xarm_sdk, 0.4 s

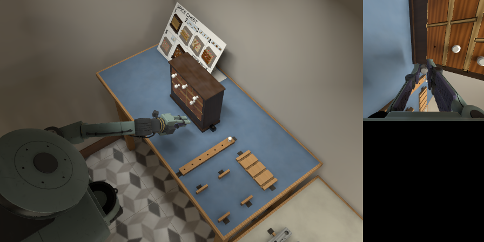R 724 192 115, 83 0 -55, 55 0 83, 15. Base. Camera 217 -504 1339, 34 47 -82, 81 -58 0
arm.set_servo_cartesian([724.4, 191.8, 115.3, 123.6, 0.0, 89.7])
arm.set_gripper_position(107)
base.move(0.0, 0.0, 0.0)

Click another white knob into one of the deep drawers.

arm.set_servo_cartesian([726.1, 300.1, 105.9, 99.5, -0.3, 90.0])
arm.set_gripper_position(3)
base.move(0.1, -0.1, 0.0)
